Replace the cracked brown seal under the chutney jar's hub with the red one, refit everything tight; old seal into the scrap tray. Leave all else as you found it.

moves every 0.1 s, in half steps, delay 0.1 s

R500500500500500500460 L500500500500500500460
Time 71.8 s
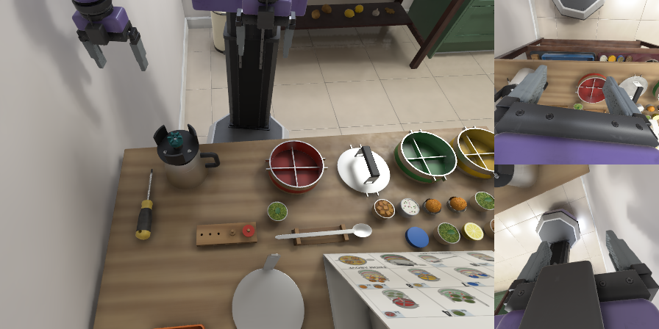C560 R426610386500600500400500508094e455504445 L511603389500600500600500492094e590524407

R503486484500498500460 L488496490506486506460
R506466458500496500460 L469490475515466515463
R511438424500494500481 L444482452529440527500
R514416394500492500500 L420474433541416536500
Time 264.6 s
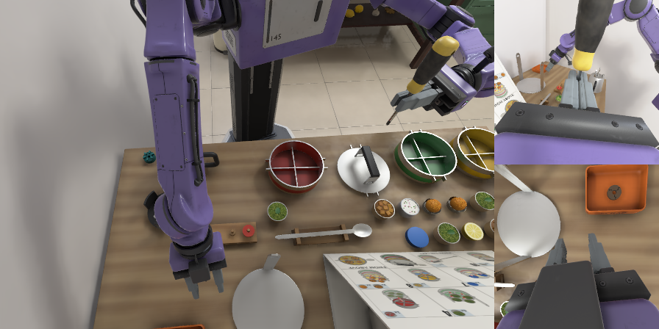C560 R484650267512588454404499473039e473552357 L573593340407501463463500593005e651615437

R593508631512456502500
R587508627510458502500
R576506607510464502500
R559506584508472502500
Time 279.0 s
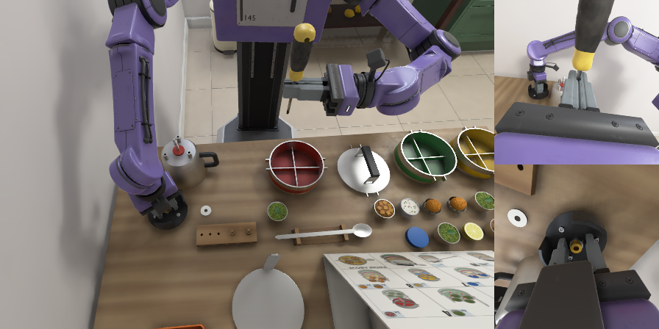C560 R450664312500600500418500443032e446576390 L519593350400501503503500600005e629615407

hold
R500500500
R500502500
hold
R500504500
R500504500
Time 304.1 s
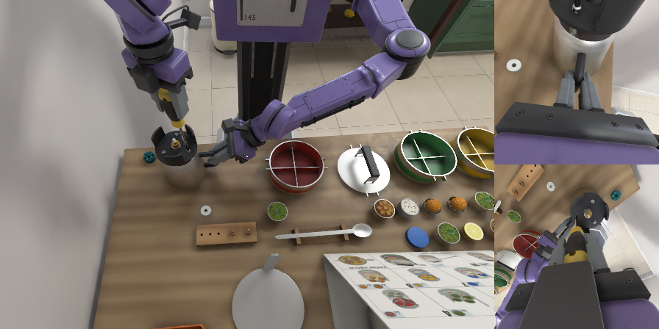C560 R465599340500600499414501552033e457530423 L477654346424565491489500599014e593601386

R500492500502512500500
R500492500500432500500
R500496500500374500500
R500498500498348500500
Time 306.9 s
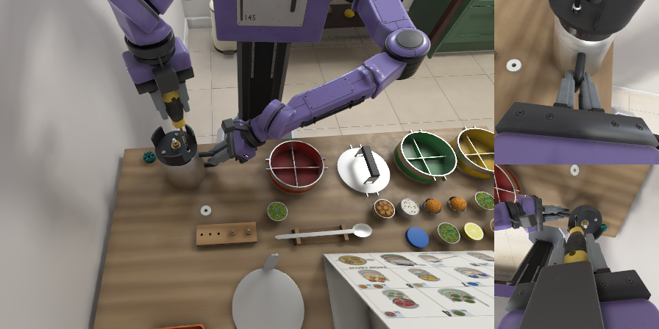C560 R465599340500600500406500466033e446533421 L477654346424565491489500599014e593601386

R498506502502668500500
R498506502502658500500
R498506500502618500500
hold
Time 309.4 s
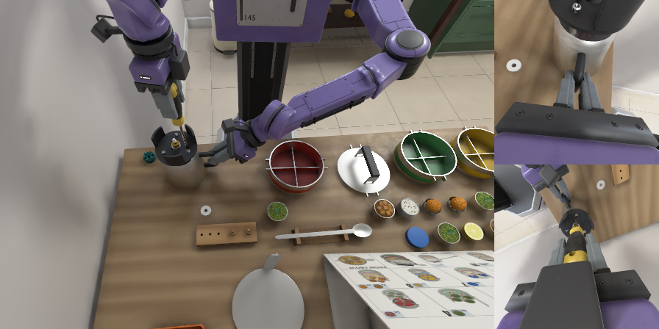C560 R465598341500600500494500400033e434538419 L477654346424564491489500599014e593601386

R500506500500368500500
R500512500500410500500
R500512500500492500500
R500508500500570500500e514486507
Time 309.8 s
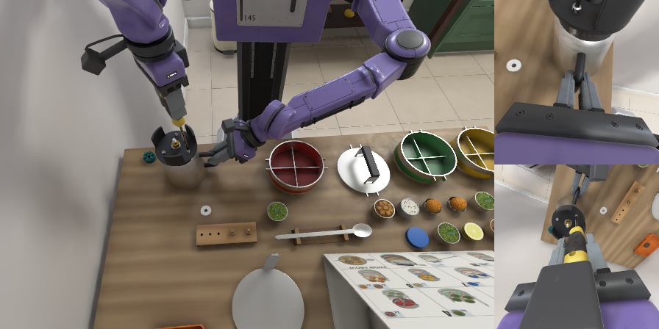C560 R465599341500600500565500424033e427544415 L477654346424564491489500599014e593601386

R502504500500628500500
R502504500500652500500
R502504500502660500500
R500504498502664498500
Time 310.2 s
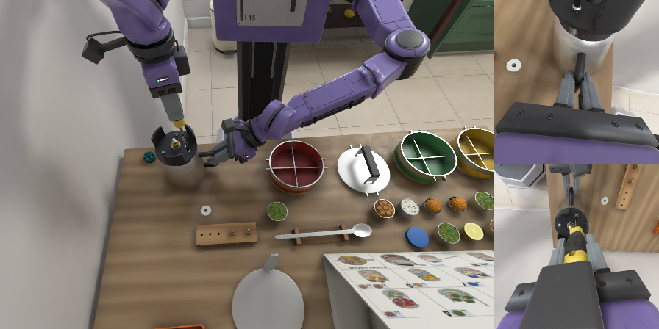C560 R465600341500600500522500402033e431541417 L477654346424564491489500599014e593601386

R498504498502664498500e559466516
R498504498502664500500
R498504498502664500500
R498504500502666500500
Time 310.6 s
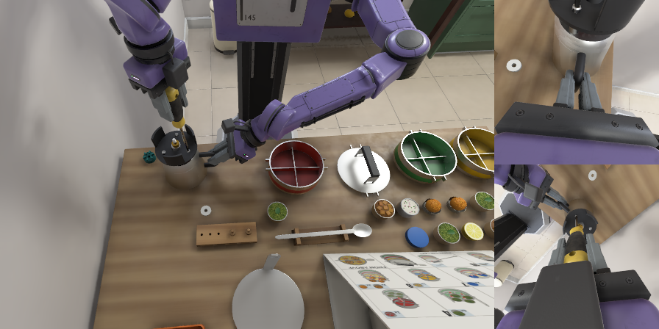C560 R465600340500600500438500422033e440535420 L477654346424565491489500599014e593601386

R498504500500666500500
R498504500502666500500
R498504500502664500500
R498502500502660500500
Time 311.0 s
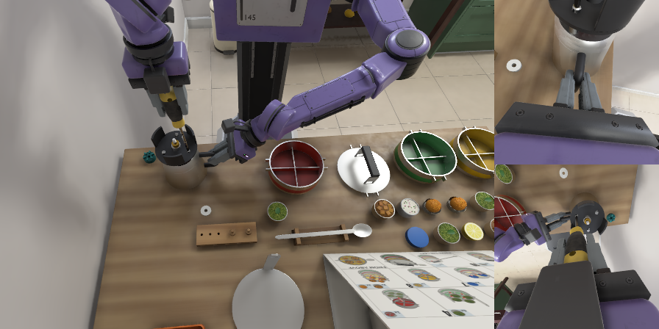C560 R465600340501600499400501500033e452531422 L477654346424565491489500599014e593601386

R498498502502634502500
R500492502502592502500
R500490500500510502500
R500490500500432502500e466500499
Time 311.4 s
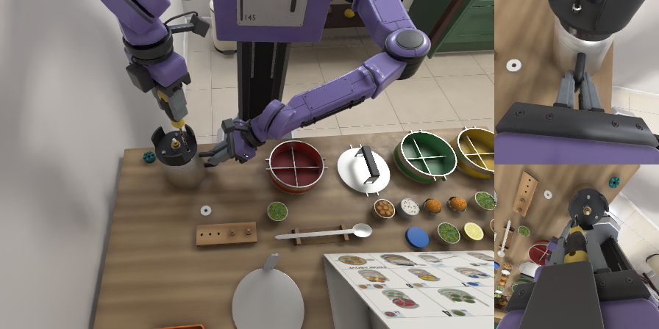C560 R465600340501600500428501569033e461530423 L477654346424565491489500599014e593601386

R502494500500374500500
R500498500500348500500
R502498500500340500500
R502500500498338500500
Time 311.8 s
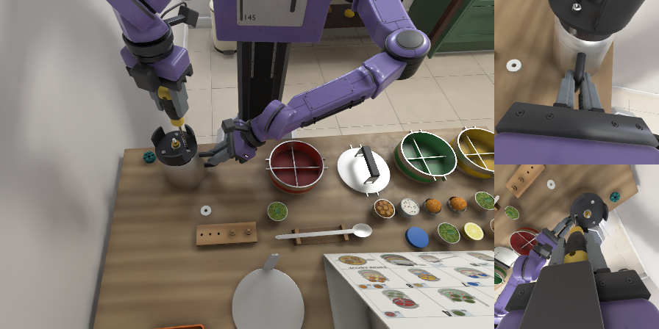C560 R465598340500600500404500528033e455531423 L477654346424565491489500599014e593601386

R502500502500338500500
R500498502500338500500
R500498502500338500500
R500498500498338500500e431534483
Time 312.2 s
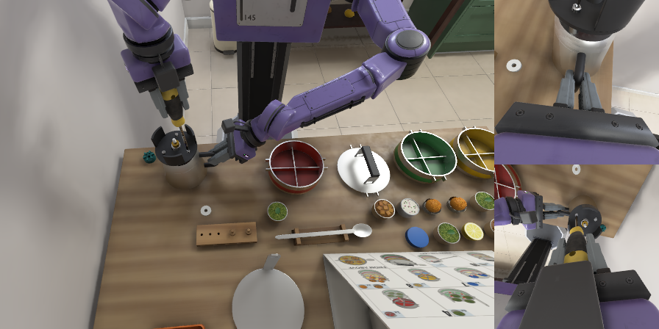C560 R465598341500600500418500442033e444533421 L477654346424565491489500599014e593601386

R500498500498338500500
R500500500498338500500
R500500500500338500500
R500500500500346500500
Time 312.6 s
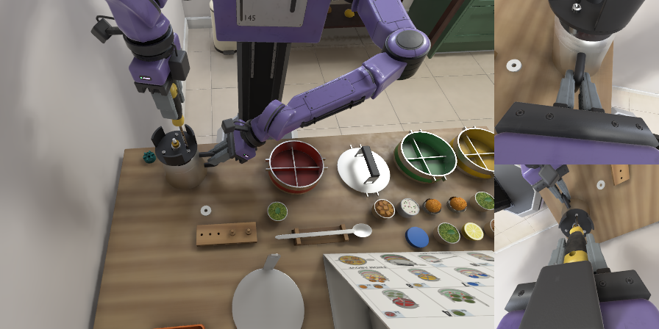C560 R465598341500600500494500400033e434539418 L477654346424565491489500599014e593601386

R500498500500388500500
R500498500500436500500
hold
hold
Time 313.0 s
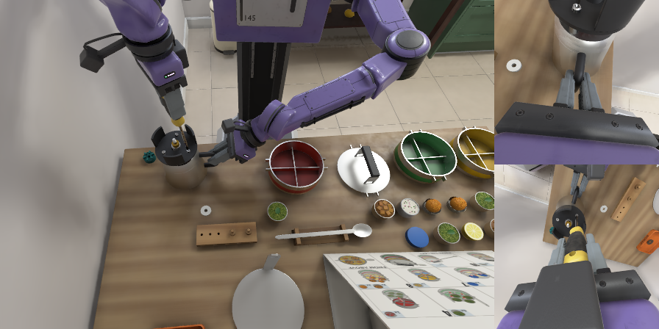C560 R465598340500600500559500420033e428544416 L477654346424565491489500599014e593601386

hold
hold
R500506500500482500500
R500512500500474500500
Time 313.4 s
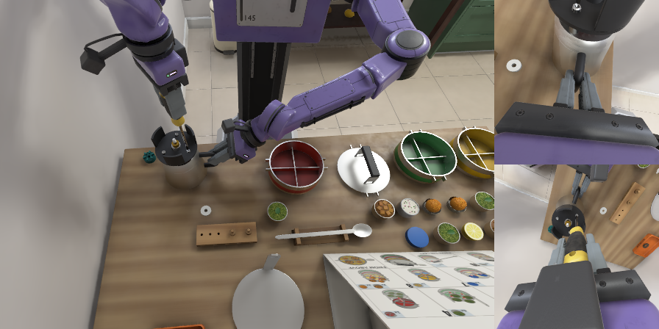C560 R465598341500600500562500422033e428544416 L477654346424565491489500599014e593601386

R502514500500514500500e496504498
R502508500500574500500e514486507
R502504500500628500500
R502504500500652500500
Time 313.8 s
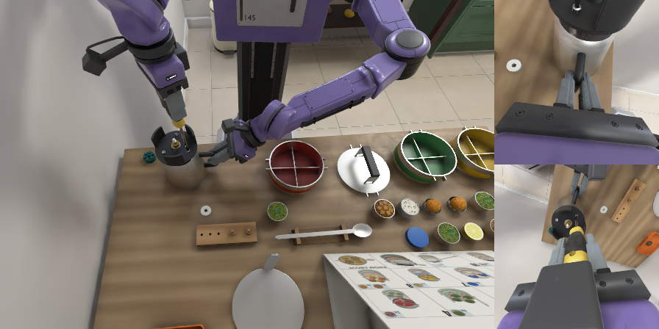C560 R465600341500600500551500414033e427544415 L477654346424564491489500599014e593601386

R502504498500662500500
R500504498500664498500
R500504498502664498500e559466516
R498504498502664498500
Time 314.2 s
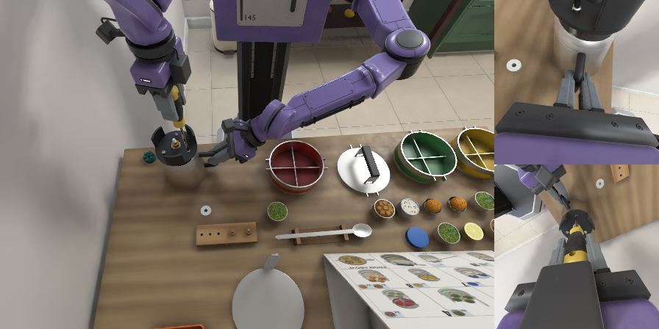C560 R466600340500600500467500406033e436537419 L477654346424565491489500599014e593601386

R498504498502664500500
R498504498502664500500
R498504500502664500500
R498504500502664500500
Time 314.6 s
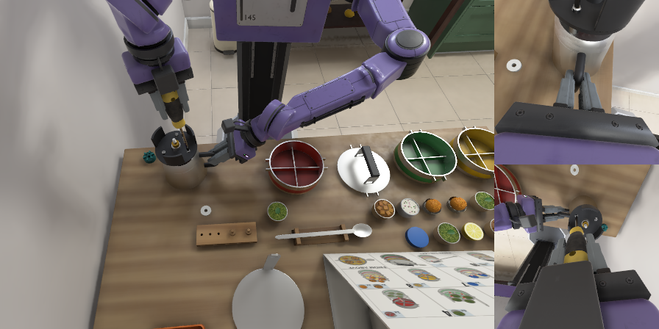C560 R465600340500600500406500467033e446533421 L477654346424565491489500599014e593601386

R500504500500664500500
R500502500502660500500
R500498500502634502500
R500492500502592500500
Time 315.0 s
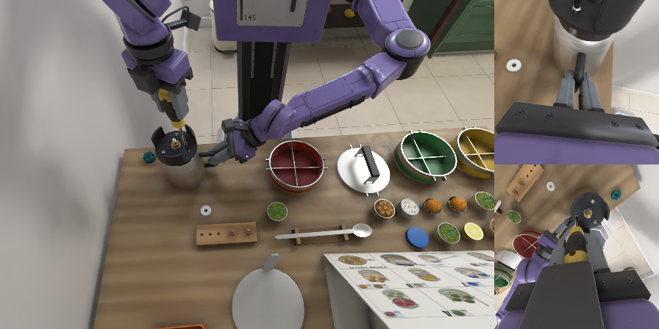C560 R465600340501600500415501552033e457531423 L477654346424565491489500599014e593601386

R500490500500510502500e500500502
R500490502500432502500
R500494500498374500500
R500498500500348500500
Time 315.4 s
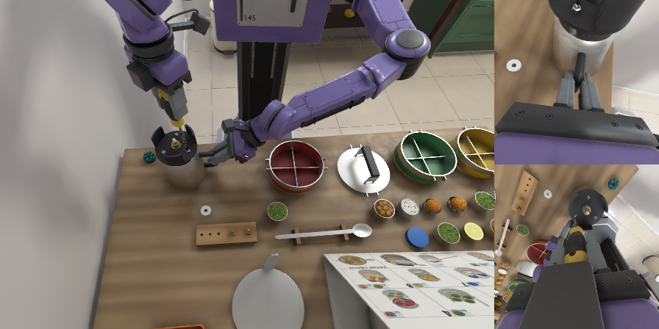C560 R465599340500600500417500556033e460531423 L477654346424565491489500599014e593601386

R502498500500340500500
R502500502500338500500
R502498502500338500500
R500500500500338500500
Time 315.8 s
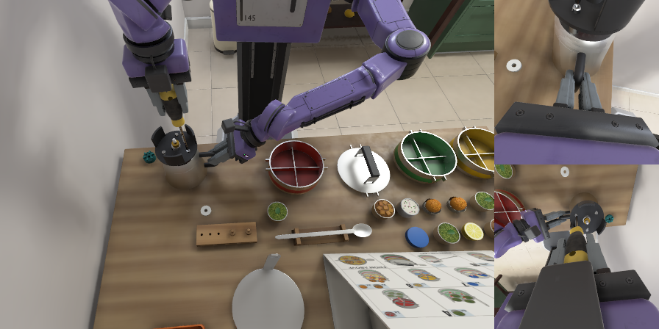C560 R465599340500600500404500472033e449532422 L477654346424565491489500599014e593601386

R500498500498338500500
R500500500498338500500e431532481
R500498502498338500500
R500500502500338500500
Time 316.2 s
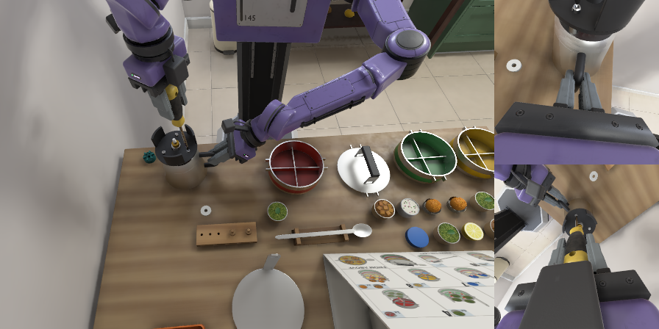C560 R465599340500600500462500408033e439536420 L477654346424565491489500599014e593601386

R500498500500338500500
R500500500500342500500
R500506500500368500500e459540480
R500512500500408500500
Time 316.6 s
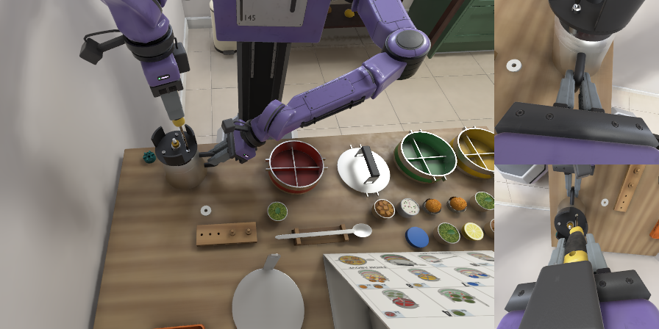C560 R465599340500600500547500412033e430542416 L477654346424565491489500599014e593601386

R500512500500490500500
R502508500500570500500
R502504500500628500500
R502504500500654500500e545460520
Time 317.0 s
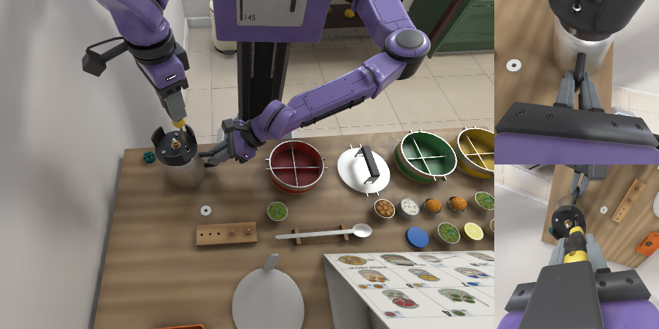C560 R465600340500600500551500414033e427544415 L477654346424565491489500599014e593601386

R500504498500662500500
R500504498500664500500
R500504498500664500500
R500504498500664500500
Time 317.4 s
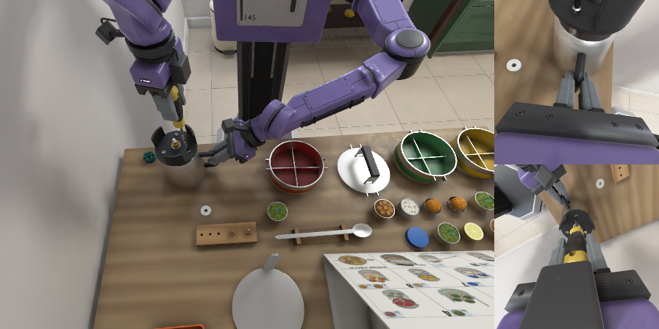C560 R466600340500600500467500406033e435538418 L477654346424565491489500599014e593601386

R498504498500664498500e564474514
R498504498500664498500
R498504498500664498500
R498504498502664500500
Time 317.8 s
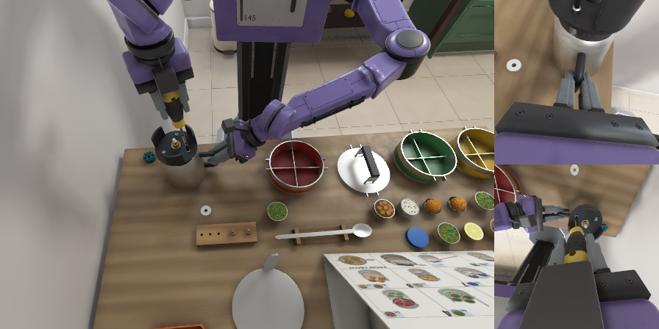C560 R465600340500600500406500467033e445533421 L477654346424565491489500599014e593601386

R498504500502664500500
R498504500502656500500
R498504500500616500500
hold
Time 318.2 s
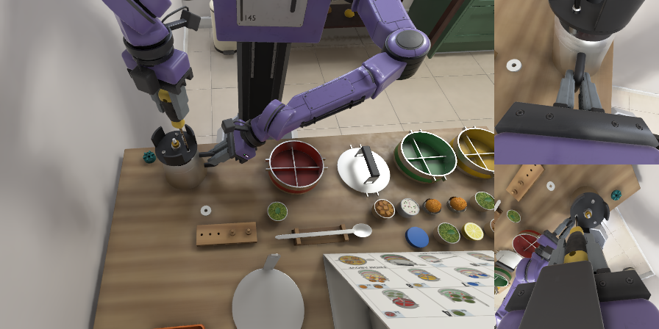C560 R465600340501600500414501551033e456531423 L477654346424565491489500599014e593601386

hold
R500504500500508502500
hold
hold
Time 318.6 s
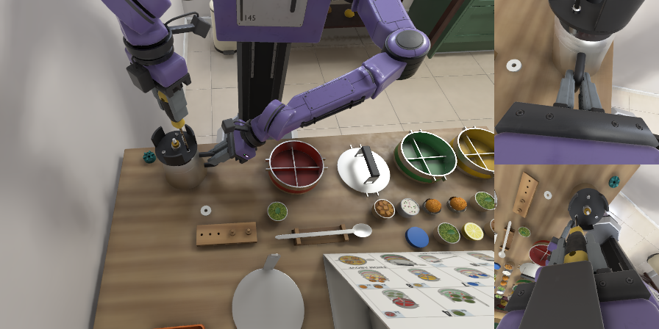C560 R465600340501600500425501566033e460531423 L477654346424564491489500599014e593601386

hold
R498496500502520500500
R498492500502528500500
R498490500500486500500
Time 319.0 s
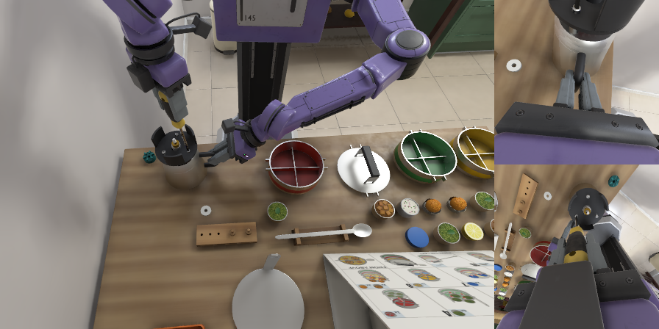C560 R465600340500600500428501570033e461531423 L477654346424564491489500599014e593601386

R500490502500424502500
R502494500498372500500
R502498500500348500500
R502500500500340500500e424510489
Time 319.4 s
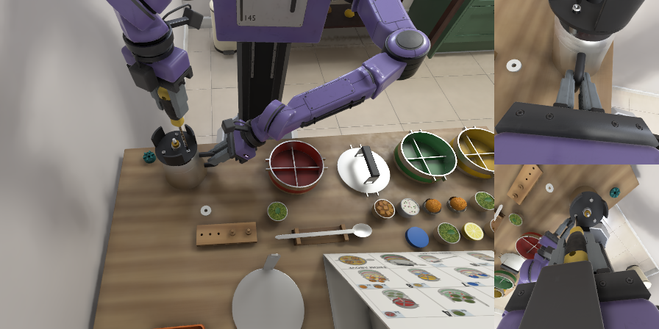C560 R465599340500600500407500538033e458531423 L477654346424564491489500599014e593601386

R502500500500338500500
R502498500500338500500
R500498500498338500500
R500498500498338500500
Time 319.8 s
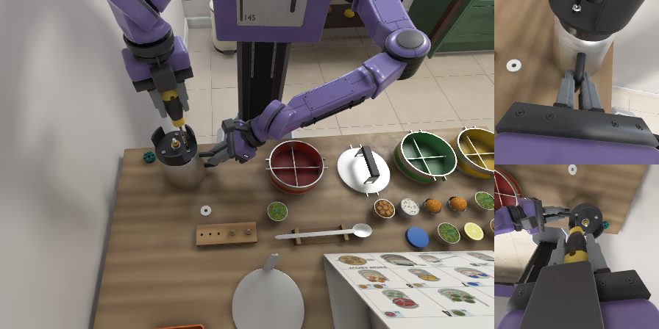C560 R465599340500600500412500452033e446533421 L477654346424564491489500599014e593601386

R500500502498338500500
R500500502500338500500
R500500500500338500500e439542480
R500498500500338500500
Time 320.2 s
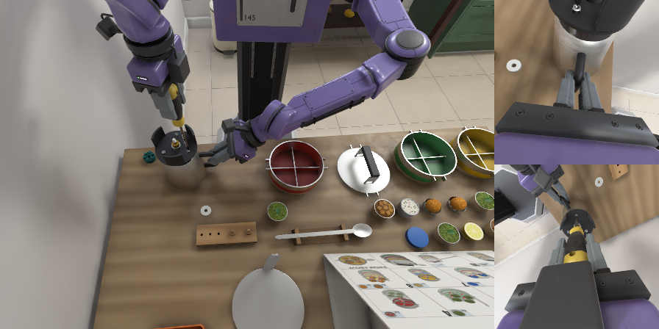C560 R465599341500600500483500401033e436537419 L477654346424564491489500599014e593601386

R500500500498342500500
R500506500498368500500
R500512500498408500500
R500510500500492500500
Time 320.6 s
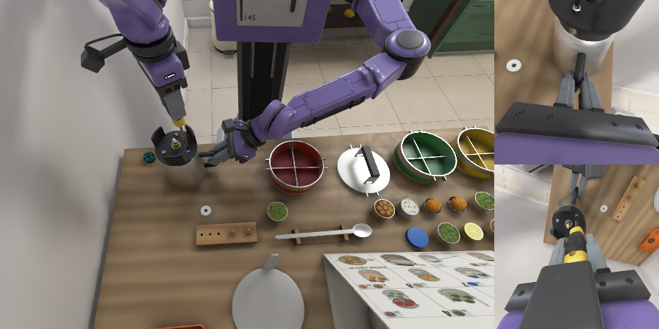C560 R465599340500600500561500421033e428544416 L477654346424564491489500599014e593601386

R500508500500570500500e516484507
R502504500500628500500e533468515
R502504500500652500500
R502504498502660500500
